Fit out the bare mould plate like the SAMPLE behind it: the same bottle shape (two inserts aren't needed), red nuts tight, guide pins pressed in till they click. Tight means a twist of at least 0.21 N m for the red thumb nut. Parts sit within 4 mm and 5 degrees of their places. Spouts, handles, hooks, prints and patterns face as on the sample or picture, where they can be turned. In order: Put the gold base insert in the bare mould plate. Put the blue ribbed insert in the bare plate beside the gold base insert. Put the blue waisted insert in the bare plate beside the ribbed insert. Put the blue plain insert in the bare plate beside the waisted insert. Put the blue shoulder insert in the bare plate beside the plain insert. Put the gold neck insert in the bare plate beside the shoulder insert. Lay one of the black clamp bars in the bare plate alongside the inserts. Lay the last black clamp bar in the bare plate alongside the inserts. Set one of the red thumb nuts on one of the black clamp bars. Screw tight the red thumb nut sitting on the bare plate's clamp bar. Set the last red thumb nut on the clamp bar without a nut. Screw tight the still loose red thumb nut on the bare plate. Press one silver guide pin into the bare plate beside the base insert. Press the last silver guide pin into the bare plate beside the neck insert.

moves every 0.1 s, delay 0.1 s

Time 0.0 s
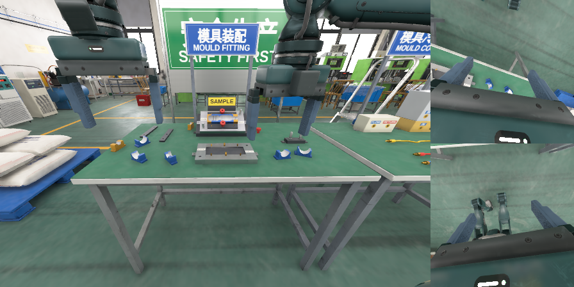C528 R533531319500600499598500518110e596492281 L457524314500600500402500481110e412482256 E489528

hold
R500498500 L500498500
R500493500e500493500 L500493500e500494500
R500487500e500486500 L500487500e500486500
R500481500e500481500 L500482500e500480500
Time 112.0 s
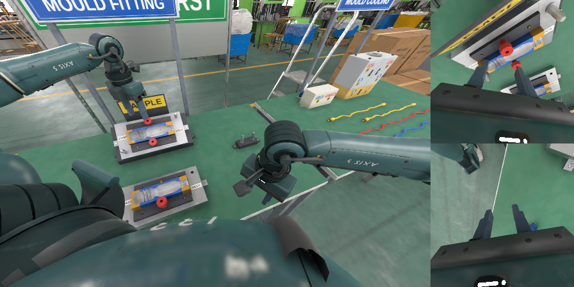C546 R531599295501600501426500567039e601541273 L427579362501600501593500464054e384532300 E524546

R522501500500503500500 L505486513500492500500
R537501500500506500500 L506478521500488501500
R549502500500508500500 L505475527500486501500
R556502500500509500500 L502478529500486500500
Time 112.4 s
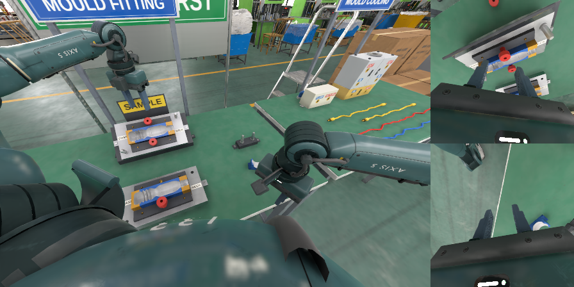C546 R546599295501600501431500573039e612541263 L429571371500600501598501479054e390526307 E524546

R560502500500510500500 L498485530500487500500
R562502500500512500500 L494492531500488499500
R562502500500513500500 L493497532500489499500
R561502500499513500500 L493505531500491499500
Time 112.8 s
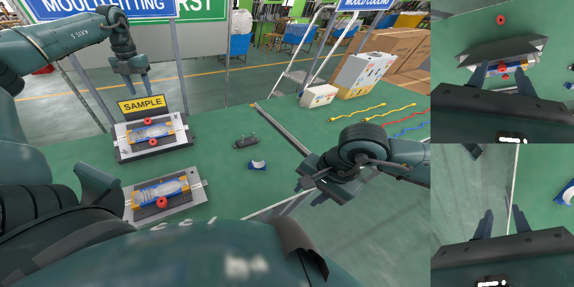C546 R572600294501600501445499583039e625541242 L427566384501600500600499498054e399521315 E524546

R562502501499513500500e514495462 L494512529500492499500
R562502500500513500500 L495520524500493499500
R562501500500513500500 L495526518500495500500
R562502500500513499500 L496530514
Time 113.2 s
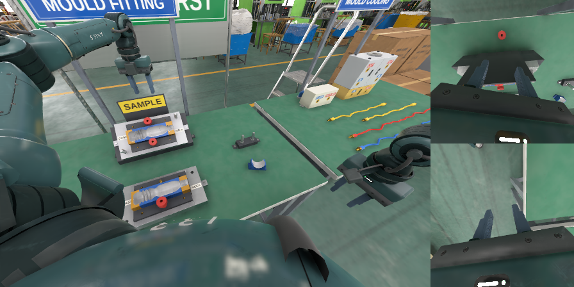C546 R599601294500600500462500592039e630540227 L424574394502600499600498508054e408523322 E524546

R562502500500513499500 L497532511500498501500
R562502500500512500500 L499532509
R561502500500511500500 L499532507e508509506
R557502500500510499500 L499533506
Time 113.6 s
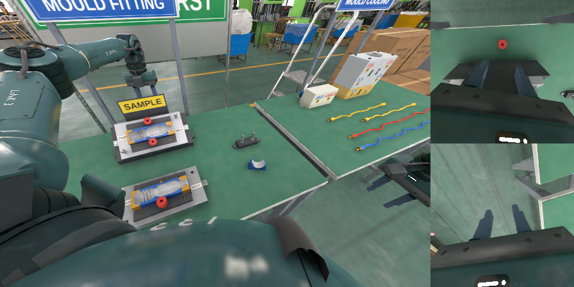C546 R626602293499600500480500598039e631541220 L424588398501600499600499510054e412528325 E524546

R552502500500508499500 L498533505
R540501500500506499500 L499534505501499501500
R527501501 L500532504
R513500501500501499500 L499528503
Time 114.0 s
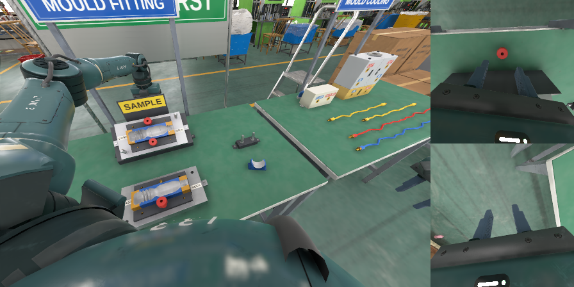C546 R643603293500600500488500599039e631541221 L423603400500600500599500510054e415534327 E524546

L498521503
L500512502
R500500500
hold
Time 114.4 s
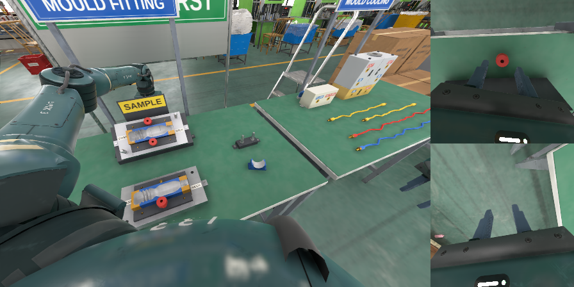C546 R644603293500600500489500599039e631541221 L423609401500600500599500510054e417538328 E524546

hold
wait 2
L499507500
L499515500500499501490
L500520500
